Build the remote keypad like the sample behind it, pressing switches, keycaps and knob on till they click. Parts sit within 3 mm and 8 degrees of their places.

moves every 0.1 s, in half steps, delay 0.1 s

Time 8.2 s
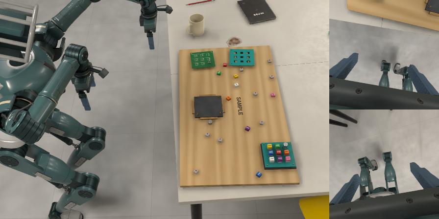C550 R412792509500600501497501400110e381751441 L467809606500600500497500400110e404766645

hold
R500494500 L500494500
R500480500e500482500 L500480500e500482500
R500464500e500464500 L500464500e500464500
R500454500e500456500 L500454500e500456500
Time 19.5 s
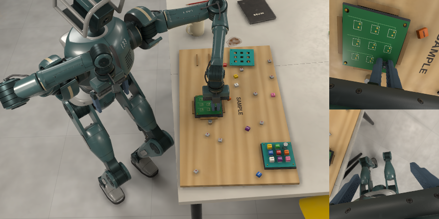C550 R438779490501600500425501433110e367738466 L533863545501600499600499498011e538780615

L500510500
hold
hold
hold
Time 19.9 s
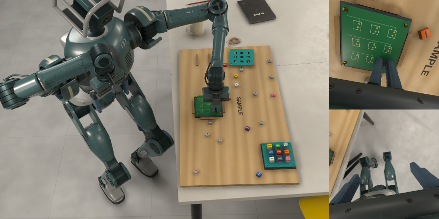C550 R438779490501600500425501433110e367738466 L533864545501600500600499498011e538780614

L500502500500500500513
hold
hold
L500500500497500499500
hold
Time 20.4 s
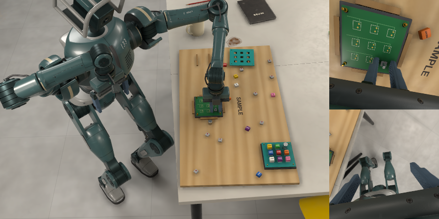C550 R438779490501600500425501433110e367738466 L533865545501600500600499498024e538780614

hold
hold
L500476500
L502456504500502500528e496478510
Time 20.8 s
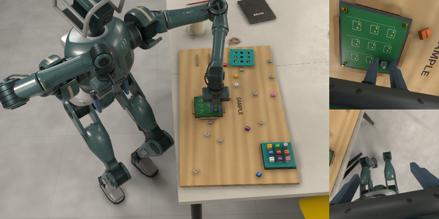C550 R438779490501600500425501433110e367738466 L533864545501600499600499498024e538780615

L512458528504512500500
L523472555509524501500
L537486587513538499500
L548496608517552495500
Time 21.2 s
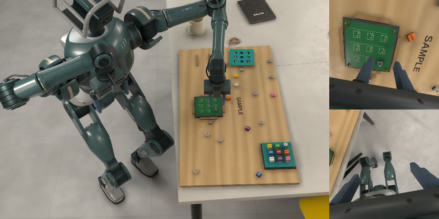C550 R438779490501600500425501433110e367738466 L536856553501600503599499486051e536778625

L555500620521564493500
L556500622522570491500
L559500623521574487500
L561498622519578483500
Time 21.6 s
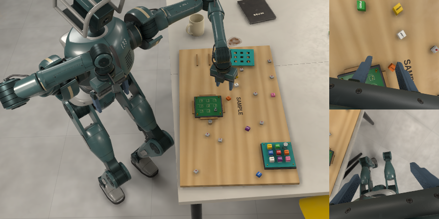C550 R438779490501600500425501433110e367738466 L548856579512598514581499441052e526785646

L562498619517578480500
L563498619514576477500
L562498615511572476500
L559498614508568477500
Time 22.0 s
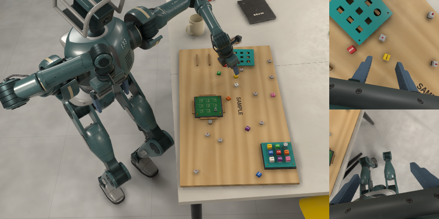C550 R438779490501600500425501433110e367738466 L561855605534593512535499407052e504795667

L556502607505560481500e393522554
L548506593504548483500e417514535
L533516562502532488500e450506519
L518522538501516493500e477504508
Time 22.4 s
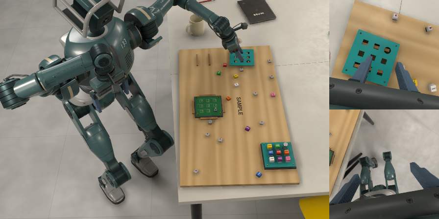C550 R438779490501600500425501433110e367738466 L571856627549587497495500400052e486798675

L509516516501506497500
hold
hold
hold
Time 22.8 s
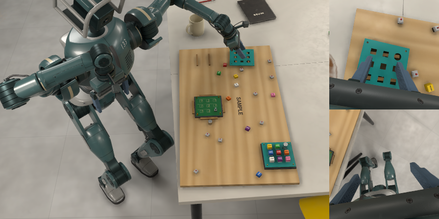C550 R438779490501600500425501433110e367738466 L573859630550586495491500400052e485798676

hold
L498514496
L497524497500502500500
L497522499
L500516500
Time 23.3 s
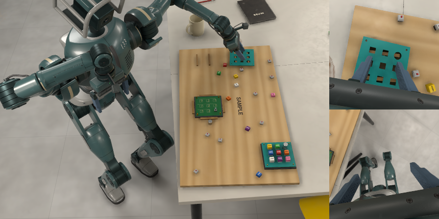C550 R438779490501600500425501433110e367738466 L573862630550587495490500401052e486798675

hold
L500502500
L500500500500500500460
L500502500500500500460
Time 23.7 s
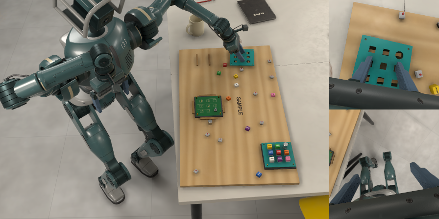C550 R438779490501600500425501433110e367738466 L573864630550586495490500401051e486798675

L500502500500500500460
L500502500500500500490
L500502500500500500490
L500502500500500500490
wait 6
L500480500e496506500
L496460495
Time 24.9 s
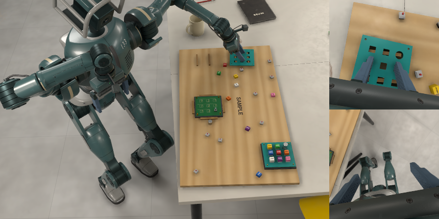C550 R438779490501600500425501433110e367738466 L573863630550587495490500401046e486799675

L486458478
L472468455500498500500
L457480429e517500493
L443492407500498500500e531504487
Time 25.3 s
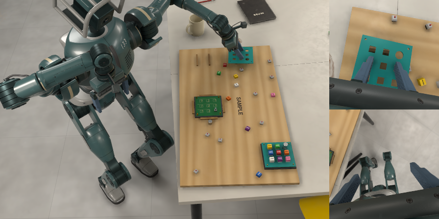C550 R438779490501600500425501433110e367738466 L568855623550586495491500400046e486798675

L438498396500496500500e550500481
L435500393500496500500e571492468
L435500393500496500500e590476455
L435498393500496500500e609460434
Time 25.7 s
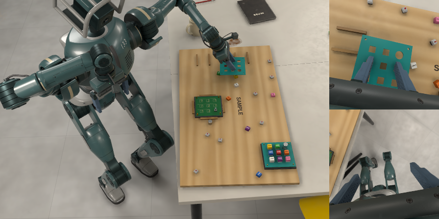C550 R438779490501600500425501433110e367738466 L555855600550586497493500400046e502796669

L436500395500496500500e619452412
L434500391498496501500
L432500392498496501500
L434500391500496500500
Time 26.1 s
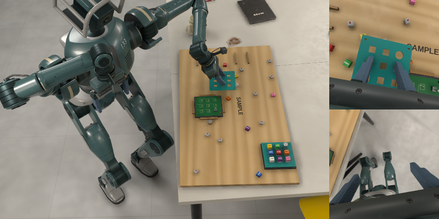C550 R438779490501600500425501433110e367738466 L541855576551586498496500400046e527787645

L439500398
L446502410498498501500
L461508438e522492399
L478512464
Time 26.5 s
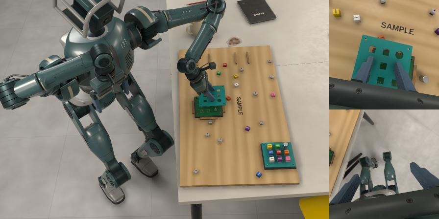C550 R438779490501600500425501433110e367738466 L528855556551586500498500400046e539784615

L491508484
L496504495500500500500
L500500500
hold
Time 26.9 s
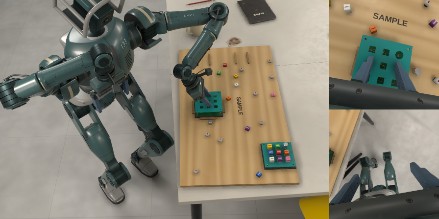C550 R438779490501600500425501433110e367738466 L526857552551586499499500400046e539784611

hold
hold
L498510501498500501500
L498518501498502501500
L500518500
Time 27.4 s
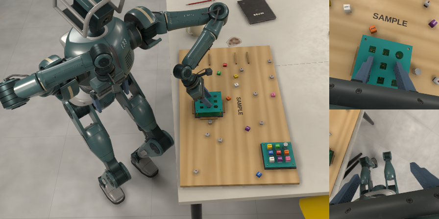C550 R438779490501600500425501433110e367738466 L526858553550586499498500400046e539785611

L500514500
L500512500
L499512498
L499510498
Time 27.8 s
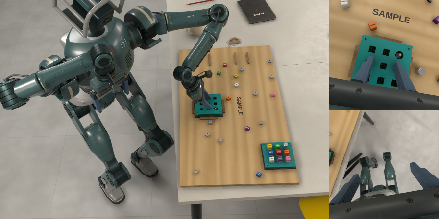C550 R438779490501600500425501433110e367738466 L526862553551586499498500400046e539786610

L500508500
L500506500
hold
hold
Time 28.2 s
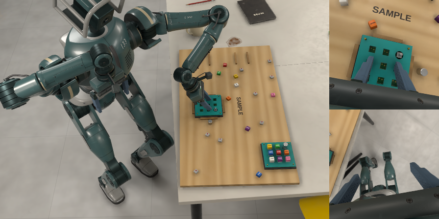C550 R438779490501600500425501433110e367738466 L526863553550586499498500400046e539787610

L500502500498500501510
L500502500498500501506
hold
hold
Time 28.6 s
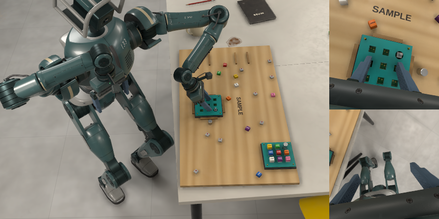C550 R438779490501600500425501433110e367738466 L526863553550586498498499400052e539787610

L500490500
L500472500
L498464486501490506474
L496470460500474515500
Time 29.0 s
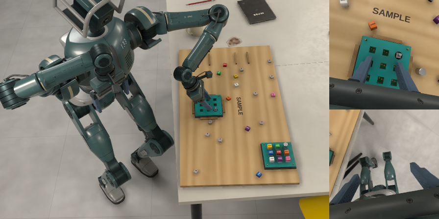C550 R438779490501600500425501433110e367738466 L526859552550587499499499400048e539785611

L491482439497458523500
L489492424495446530500
L487498419491438534500
L486502417484436535500
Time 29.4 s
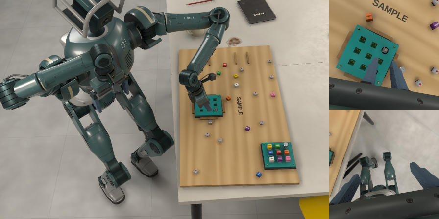C550 R438779490501600500425501433110e367738466 L525856538531595510533499405026e539785597

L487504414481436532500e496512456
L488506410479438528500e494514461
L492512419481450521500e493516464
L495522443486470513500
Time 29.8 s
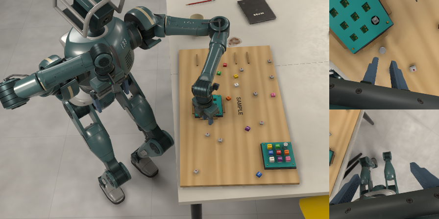C550 R438779490501600500425501433110e367738466 L522857519504600505573500431026e538788587

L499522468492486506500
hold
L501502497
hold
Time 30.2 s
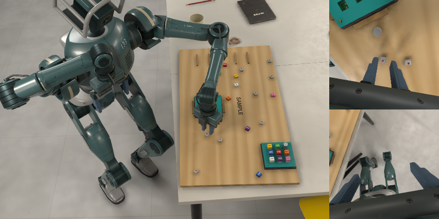C550 R438779490501600500425501433110e367738466 L522860513500600500579500439026e538790585

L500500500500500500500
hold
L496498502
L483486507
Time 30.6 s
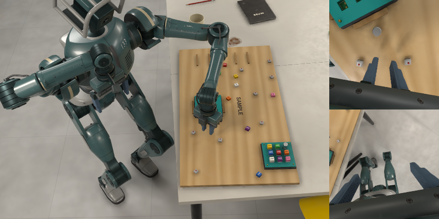C550 R438779490501600500425501433110e367738466 L522860513500600500579500439026e538790585

L467474510
L447482514499502498500
L437500516
L450516515
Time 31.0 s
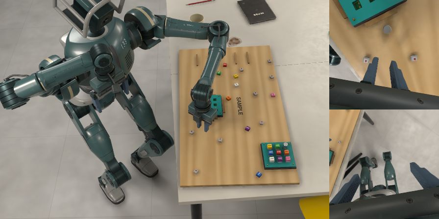C550 R438779490501600500425501433110e367738466 L513857515501600499579499438026e538788585

L471524508
L486518504
hold
hold
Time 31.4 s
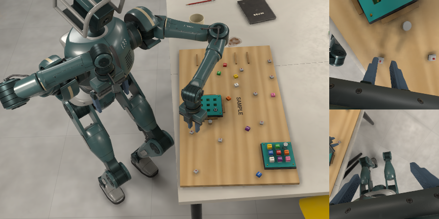C550 R438779490501600500425501433110e367738466 L507860517500600500579499438026e537790584

hold
L494504502501500502483
L486510504
L488516503
L496516502
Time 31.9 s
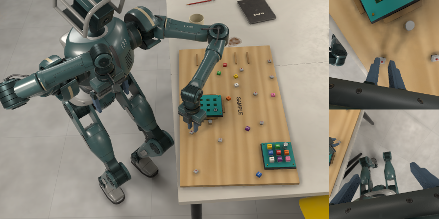C550 R438779490501600500425501433110e367738466 L506862517500600500579500438010e537791584

L500514500
L500510500
L500506500
hold
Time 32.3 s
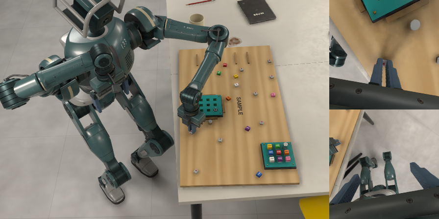C550 R438779490501600500425501433110e367738466 L505864518500600500579500438009e537792584

L500502500500500500491
hold
hold
hold
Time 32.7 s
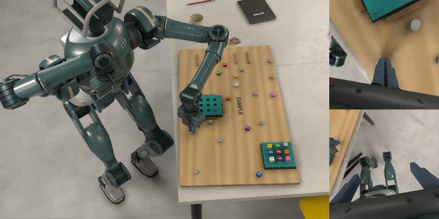C550 R438779490501600500425501433110e367738466 L505864518500600500579500438002e537792584

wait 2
L500482500
L503460503500498500500
L514454518500488500500
L528462540500472500500
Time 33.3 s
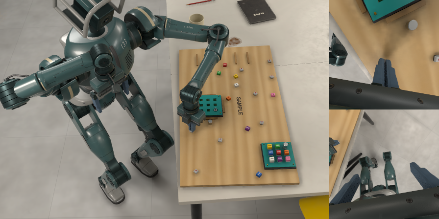C550 R438779490501600500425501433110e367738466 L506859518500600500580500439002e538789587

L547478569500452500500
L561490587500438500500
L562500591500436500500e502494612
L557508582500444500500e495492600
